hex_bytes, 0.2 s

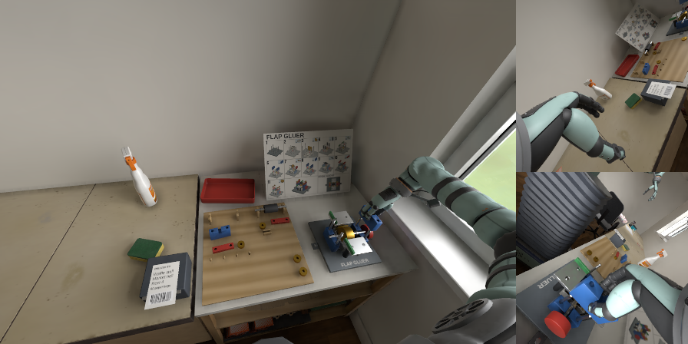R 405 533 395, -2 100 1, -97 -1 -23, 15, tips 13 25 105, 17 53 105, 4 53 105. L -469 279 61, 0 100 0, -14 0 -99, 64, tips 13 -1 104, 17 -78 106, 3 -77 105. Base. Head -22 36. Camera 1399, 3 66 75, 100 -4 0

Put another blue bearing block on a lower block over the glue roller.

80080083C800800800FFD800800800800800800800800800800800800800800800350800800800800800800800800800800800800800800
